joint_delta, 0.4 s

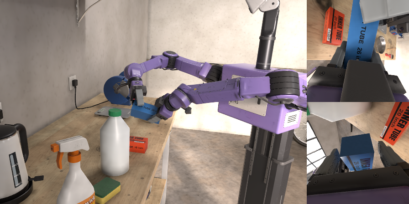R joints 124 69 54 100 125 60 15, 550 -234 195, 26 71 -66, -23 -61 -75, 94. L joints 109 10 68 88 -35 -25 21, 500 -193 176, 9 -80 -59, -61 -51 61, 54. Torso joints 789. Camera 1122 706 547, -55 -79 -28, -83 56 4

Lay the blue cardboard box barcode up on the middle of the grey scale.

R496497500501502493502500 L500501500501499502499495
